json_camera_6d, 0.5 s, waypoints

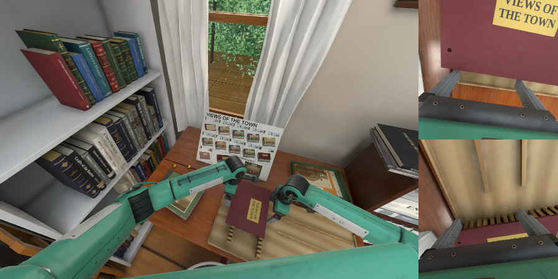R 287 313 718, -12 67 73, -38 65 -66, 110. L 109 259 765, 4 72 69, -37 65 -66, 110. Base. Head -6 45. Camera 774, 2 -70 -71
{"right": {"position": [0.287, 0.313, 0.718], "rotation": [0.919, 0.353, -0.174, -0.375, 0.652, -0.659], "gripper": 0.110}, "left": {"position": [0.109, 0.259, 0.765], "rotation": [0.927, 0.232, -0.293, -0.372, 0.653, -0.660], "gripper": 0.110}, "base": [0.000, 0.000, 0.000], "head": [-0.104, 0.787]}

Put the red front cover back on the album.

{"right": {"position": [0.273, 0.300, 0.712], "rotation": [0.929, 0.335, -0.156, -0.349, 0.655, -0.670], "gripper": 0.110}, "left": {"position": [0.112, 0.253, 0.753], "rotation": [0.936, 0.215, -0.278, -0.349, 0.662, -0.663], "gripper": 0.110}, "base": [0.000, 0.000, 0.000], "head": [-0.105, 0.790]}
